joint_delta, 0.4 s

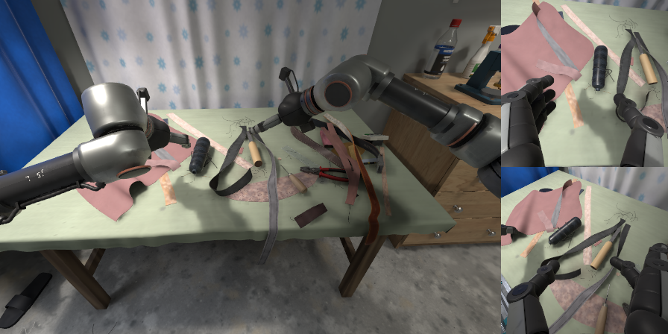R joints 83 51 -67 96 -101 56 -80, 682 -178 189, 64 46 -61, 58 -81 1, 79, tips 0 -49 145, 23 98 133, 0 48 146, -23 102 130. L joints 81 31 -75 116 44 -88 161, 676 94 161, 70 -11 -71, -16 -99 0, 92, tips 0 56 145, 23 -54 147, 0 -54 147, -23 -54 147. Torso joints 462. Base. Head -12 38. Camera 134 -18 484, 77 -16 -62, -21 -98 0

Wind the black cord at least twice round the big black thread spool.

done
